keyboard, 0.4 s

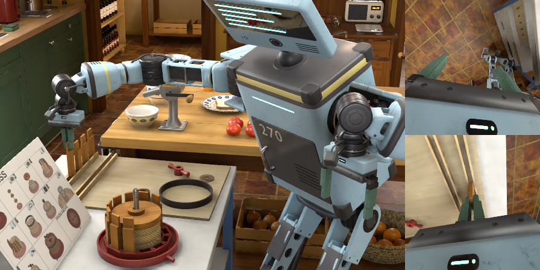R -458 801 1953, -1 100 -1, -98 0 21, 7. L 312 634 1210, 1 100 0, -59 0 81, 110. Base. Camera 944, 0 37 93, 100 0 0

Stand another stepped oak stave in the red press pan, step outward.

R> d33 r41 s80 e9 x7
